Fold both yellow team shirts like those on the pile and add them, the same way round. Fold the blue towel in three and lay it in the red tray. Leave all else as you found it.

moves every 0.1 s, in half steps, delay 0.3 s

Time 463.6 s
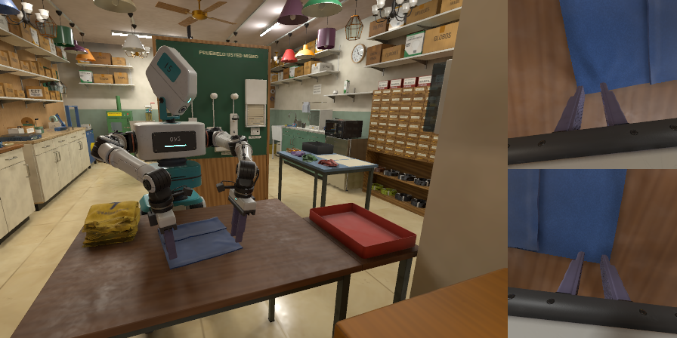C514 R437617434505599514547510412031e377536470 L488617460486599504453489588031e485541530

hold
L500500500498500499500
hold
R500498500
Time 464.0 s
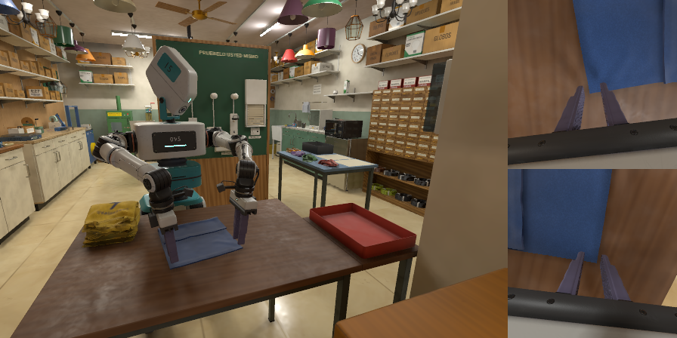C514 R439617430508599508547504412031e375535470 L490616457489599499453496588031e487541531

hold
hold
hold
R499500497
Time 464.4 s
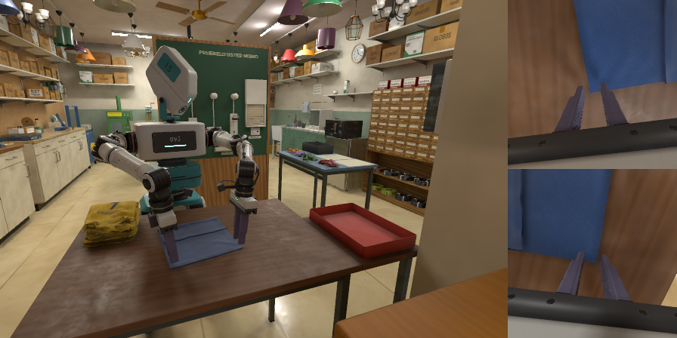C514 R439616430508599508547503412031e375535470 L490616457490599498453497588031e489540532

hold
hold
hold
R500504500499500502500 L500504500
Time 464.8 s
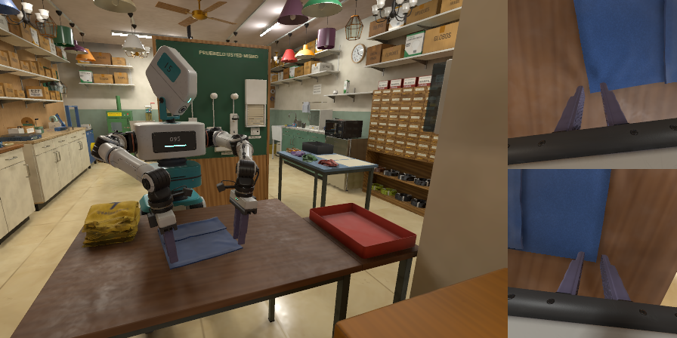C514 R439616430508599508547503412031e375535470 L490616457490599498453497588031e489540532

R500508500e505502504 L500508500e493498495
R500514500e505498504 L500512500501500498500
R502516501498500499500e503504499 L500514500
R501518503e501508498 L500518500
R501520503 L500522500
